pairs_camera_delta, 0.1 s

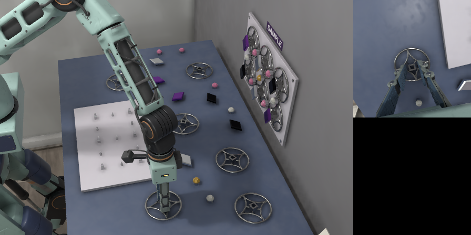R -36 220 1219, 2 74 67, -22 -65 72, 33. Base. Camera 1010, -1 -74 -67

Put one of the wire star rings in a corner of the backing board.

position x=+0 y=+1 z=+1 rotation rx=+0.0 ry=+0.1 rz=+0.0 | base forward=+0 left=+0 turn_left=+0.0
